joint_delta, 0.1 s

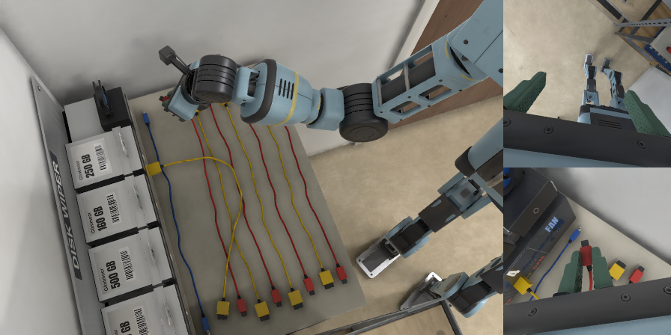R joints 28 16 40 91 -15 -83 18, 396 -669 98, 25 -53 -81, -90 -43 1, 15. L joints 111 50 -74 129 114 -104 83, 293 199 385, 0 0 -100, 0 -100 0, 110. Torso joints 519. Camera 599 -167 1030, -23 -27 -93, -75 66 0

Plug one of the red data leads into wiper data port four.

R468537501536638484367485 L499500499500499500499500
